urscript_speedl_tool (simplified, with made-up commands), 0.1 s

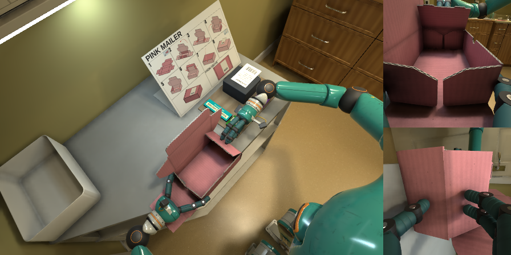R 60 719 321, -64 33 -69, -23 -94 -24, 47, tips 0 -34 146, 12 32 147, -12 30 146. L -78 754 162, 70 16 69, 70 0 -71, 126, tips 0 69 147, 12 -89 139, -12 -89 139. Base. Camera 792, -9 88 46, 99 10 0

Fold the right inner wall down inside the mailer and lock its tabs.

right: speedl(in_tool([0.000, 0.006, 0.034, 0.93, 0.04, -0.01]), a=5)
right: rq_move(157)
right: set_thumb([0.000, 0.008, -0.012])
right: set_index([0.000, 0.000, 0.000])
right: set_middle([0.000, 0.000, 0.000])
left: speedl(in_tool([0.000, 0.000, 0.000, 0.00, 0.00, 0.00]), a=5)
left: rq_move(0)
left: set_thumb([0.000, 0.000, 0.000])
left: set_index([0.000, 0.000, 0.000])
left: set_middle([0.000, 0.000, 0.000])
set_base([0.000, 0.000, 0.00])
